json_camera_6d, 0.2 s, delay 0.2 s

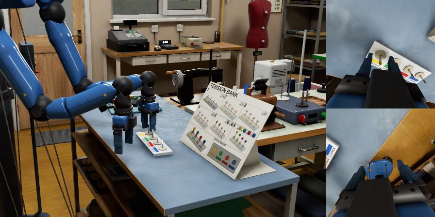R -144 136 1443, -1 96 29, -28 28 -92, 94. L -66 85 1793, 0 96 28, 65 21 -73, 46. Base. Camera 652, 1 -96 -29
{"right": {"position": [-0.144, 0.136, 1.443], "rotation": [0.961, 0.091, -0.260, -0.275, 0.276, -0.921], "gripper": 0.094}, "left": {"position": [-0.066, 0.085, 1.793], "rotation": [0.764, -0.186, 0.618, 0.645, 0.215, -0.733], "gripper": 0.046}, "base": [0.000, 0.000, 0.000]}

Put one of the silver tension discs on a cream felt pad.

{"right": {"position": [-0.145, 0.136, 1.443], "rotation": [0.961, 0.090, -0.261, -0.275, 0.275, -0.921], "gripper": 0.094}, "left": {"position": [-0.077, 0.031, 1.820], "rotation": [0.784, -0.223, 0.580, 0.617, 0.174, -0.767], "gripper": 0.039}, "base": [0.000, 0.000, 0.000]}
